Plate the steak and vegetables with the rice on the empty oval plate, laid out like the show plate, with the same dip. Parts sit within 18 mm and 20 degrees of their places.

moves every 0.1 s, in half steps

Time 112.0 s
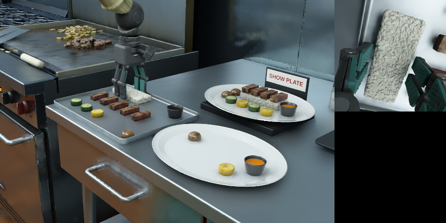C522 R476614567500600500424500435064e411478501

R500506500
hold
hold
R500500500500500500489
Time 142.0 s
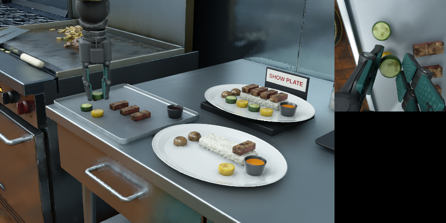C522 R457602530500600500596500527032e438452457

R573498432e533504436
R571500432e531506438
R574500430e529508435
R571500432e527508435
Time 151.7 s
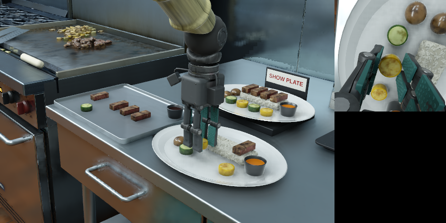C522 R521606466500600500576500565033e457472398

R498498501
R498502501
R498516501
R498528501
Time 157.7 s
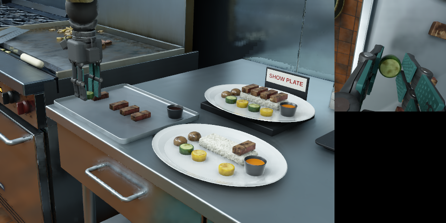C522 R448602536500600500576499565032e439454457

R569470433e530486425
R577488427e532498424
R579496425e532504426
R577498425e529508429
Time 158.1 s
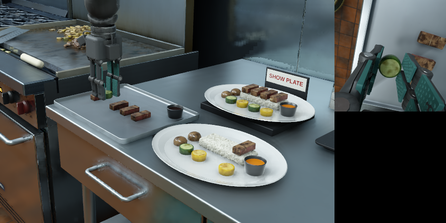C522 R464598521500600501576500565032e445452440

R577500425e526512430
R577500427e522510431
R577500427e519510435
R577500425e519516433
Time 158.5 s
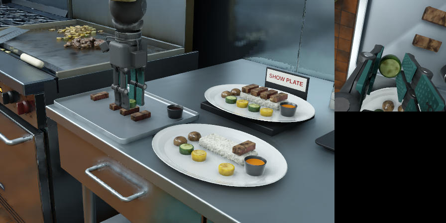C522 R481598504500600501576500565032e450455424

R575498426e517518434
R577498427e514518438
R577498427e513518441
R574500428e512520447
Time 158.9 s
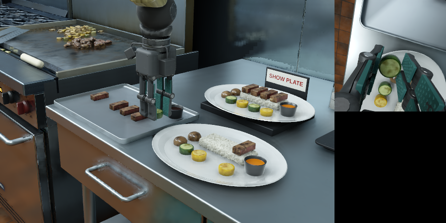C522 R498597487500600501576500565032e454459410

R577500427e510522447
R575500426e509526449
R575500426e508526453
R574502428e507528458
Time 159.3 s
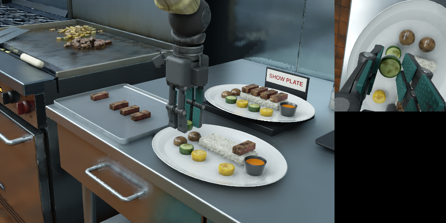C522 R515598471499600500576500565032e455465398

R571506434e507530467
R553516448e506530479
R536522466e504526491
R516514486e503516497
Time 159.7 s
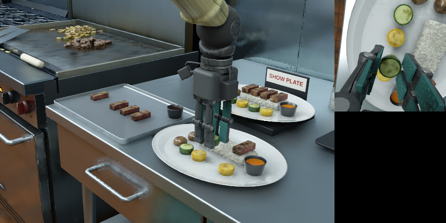C522 R527601459499600501576500565032e457472393

hold
hold
hold
hold
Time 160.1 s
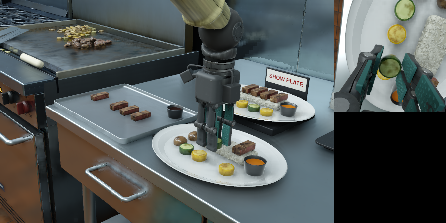C522 R528602458500600500576500565032e457472392

hold
R499514502
R497528503
R497536505
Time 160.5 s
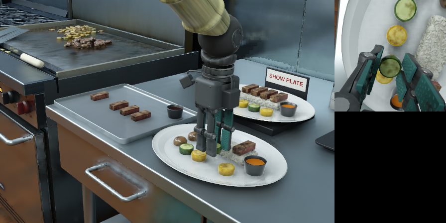C522 R528606459500600500576500565032e457474394

R497536503
R498534499
R498528499
R498516501
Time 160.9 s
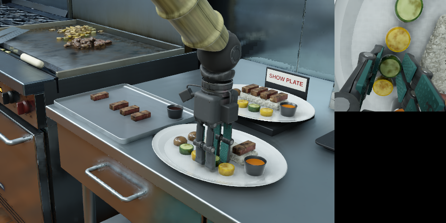C522 R528613459500600500576500565032e458479396

R499506502500500500507
hold
hold
R498498499
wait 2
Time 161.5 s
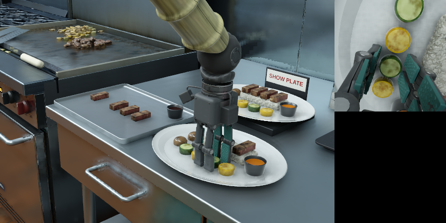C522 R528613459500600500576500565040e458479396

R498478501
R497456503500500500530
R485444519
R472446538e493460504
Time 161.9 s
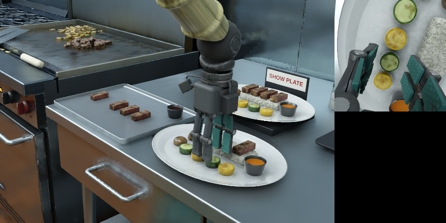C522 R526606460500600501576500565060e457474395

R457460561e494468521
R445478577e494472540
R439492583e495478552
R439498583e494484556
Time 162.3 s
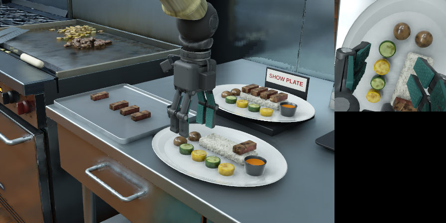C522 R516600476500600500576500565069e456467403

R442498582e493486558
R439498583e491486560
R439498583e491490560
R439500583e488492561
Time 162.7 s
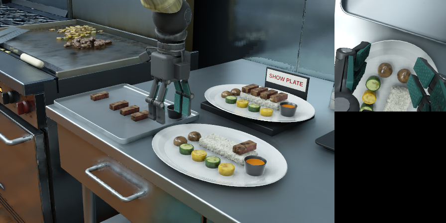C522 R503601494500600500576500565069e454464416

R442498582e488494563
R439498583e485494564
R440500582e483496564
R437500583e481496565
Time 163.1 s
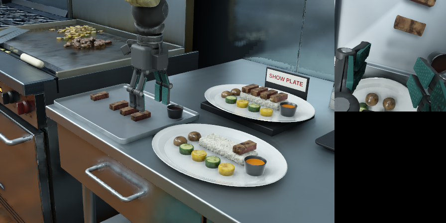C522 R490600512500600500576500565069e451463431

R440500582e481500567
R440498582e479500565
R440500582e477504564
R440502582e475506566
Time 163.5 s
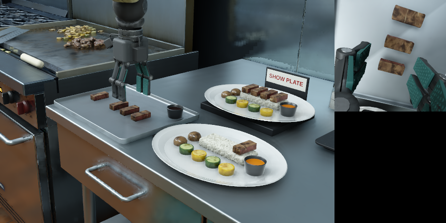C522 R477600531500600500576500565069e447463446

R445510579e475514564
R448520573e476520562
R462532550e484528547
R478534527e492528529
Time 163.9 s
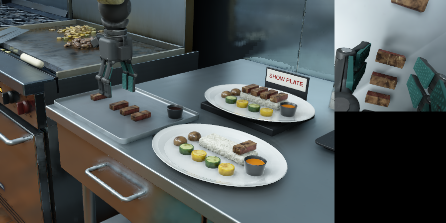C522 R467605546500600500576500565069e442467459

R491522510
hold
hold
hold
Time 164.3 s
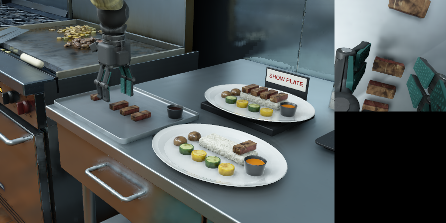C522 R466608547500600500576500565069e442470461

R500514500500498500500
R500526500
R500530500
R498524499
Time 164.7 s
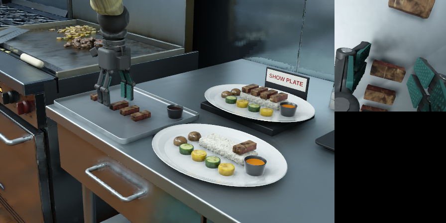C522 R466612547500600500576500565069e442473462

R499514498
hold
R500500500
R500500500500500500483
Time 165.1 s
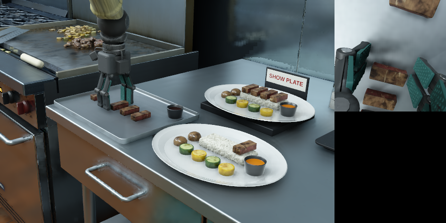C522 R466614547500600500576500565070e442474463

hold
hold
hold
hold
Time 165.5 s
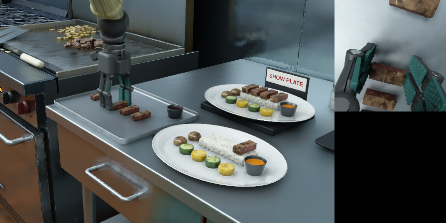C522 R466614547500600500576500565054e442474462

hold
R500480500
R503456497
R514436485
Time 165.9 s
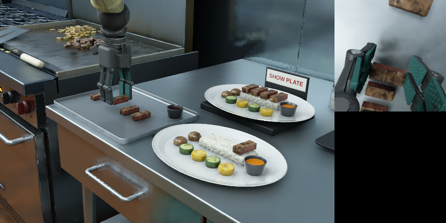C522 R466608546500600500576500565054e442471461

R529432468e512454454
R552446449e522470440
R567470433e525484434
R575488426500500500500e527496437
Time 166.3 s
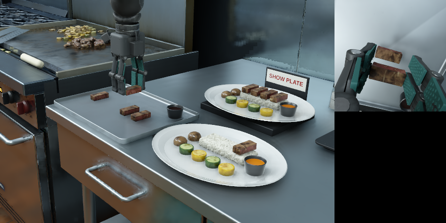C522 R478598534500600500576500565054e445463449

R575496426e527504437
R573498426e527512437
R573498426
R573500426
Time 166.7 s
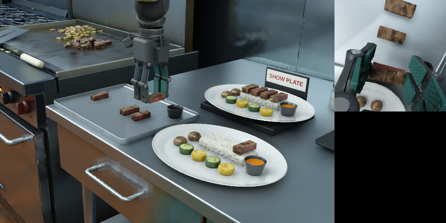C522 R495598517500600500576500566054e451465435

R575500426
R577500425
R573500426e516520446
R573498424e516522446
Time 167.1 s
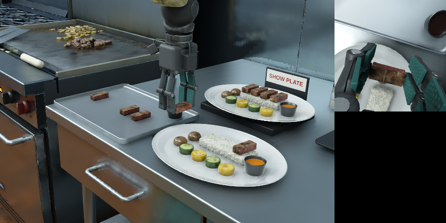C522 R511598500500600500576500566054e454468423

R573498426e513520452
R575498426e511522457
R572500428e511526459
R573502426e510530461
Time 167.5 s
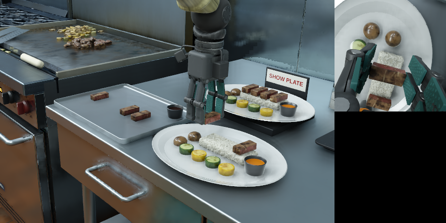C522 R528598484499600500576500566054e457474412

R570508429
R553516448
R531522467
R514514485
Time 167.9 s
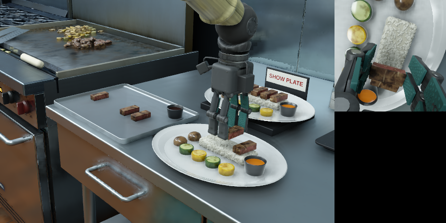C522 R538602473499600500576500565054e458481408

hold
hold
hold
hold
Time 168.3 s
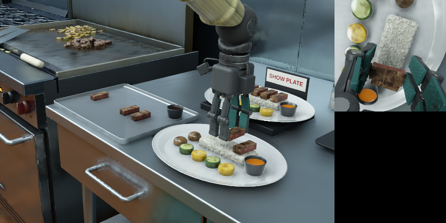C522 R538602473500600500576500565054e458481408

hold
R499512502
R497522503
R497526503
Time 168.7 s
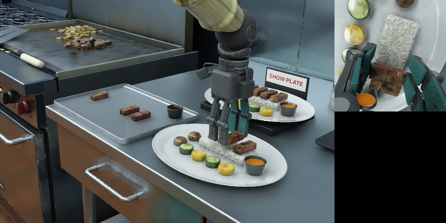C522 R538605473500600500576500566054e458483409

R499522502
R498514499
R498504501500500500508
hold
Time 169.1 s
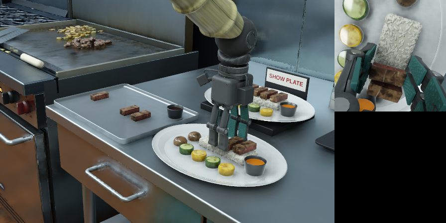C522 R538608473500600500576500565059e459485410

hold
hold
hold
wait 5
R498480501
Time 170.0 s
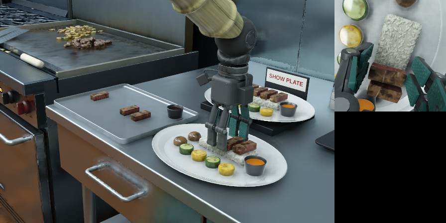C522 R538608473500600500576500565062e459485410

R492464506500500500508
R476460523
R454472542e494466507
R439482561e495470519
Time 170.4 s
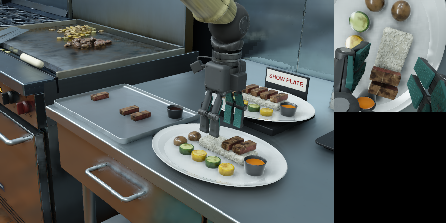C522 R533601478500600501576500566070e458478410

R430492571e492472529
R425496574e490470539
R424500571e489474543
R423496573500500500500e490478547
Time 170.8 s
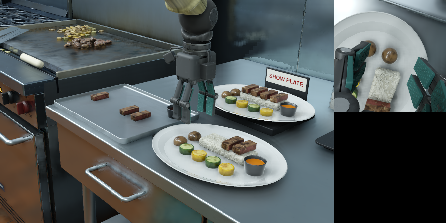C522 R517600494500600500576500566070e456472418

R425498574e487480548
R425500574e487484548
R426500572e486486546
R425498574
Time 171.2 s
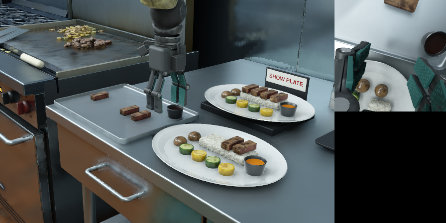C522 R501600510500600500576500566070e453468429

R426498572
R424500571
R426502572
R428510572e479502559
